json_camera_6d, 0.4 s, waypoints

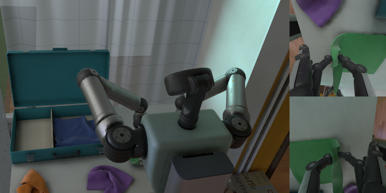R 183 286 1685, -2 80 60, 27 58 -77, 0, tips 0 -11 143, 23 87 141, 0 6 144, -23 78 145. L -14 292 1625, 2 79 61, -27 -58 77, 0, tips 0 9 145, 23 -83 143, 0 -8 147, -23 -78 145. Base. Camera 1320, 13 -80 -59
{"right": {"position": [0.183, 0.286, 1.685], "rotation": [0.962, -0.150, 0.226, 0.271, 0.581, -0.767], "gripper": 0.000, "thumb": [0.000, -0.011, 0.143], "index": [0.023, 0.087, 0.141], "middle": [0.000, 0.006, 0.144], "ring": [-0.023, 0.078, 0.145]}, "left": {"position": [-0.014, 0.292, 1.625], "rotation": [-0.963, 0.179, -0.200, -0.267, -0.580, 0.769], "gripper": 0.000, "thumb": [0.000, 0.009, 0.145], "index": [0.023, -0.083, 0.143], "middle": [0.000, -0.008, 0.147], "ring": [-0.023, -0.078, 0.145]}, "base": [0.000, 0.000, 0.000]}

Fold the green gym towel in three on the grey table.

{"right": {"position": [0.175, 0.279, 1.706], "rotation": [0.962, -0.153, 0.228, 0.274, 0.503, -0.820], "gripper": 0.000, "thumb": [0.000, 0.011, 0.130], "index": [0.023, 0.089, 0.140], "middle": [0.000, -0.025, 0.122], "ring": [-0.023, 0.078, 0.145]}, "left": {"position": [-0.023, 0.287, 1.646], "rotation": [-0.962, 0.187, -0.201, -0.269, -0.504, 0.820], "gripper": 0.000, "thumb": [0.000, -0.021, 0.127], "index": [0.023, -0.088, 0.140], "middle": [0.000, 0.034, 0.117], "ring": [-0.023, -0.078, 0.145]}, "base": [0.000, 0.000, 0.000]}
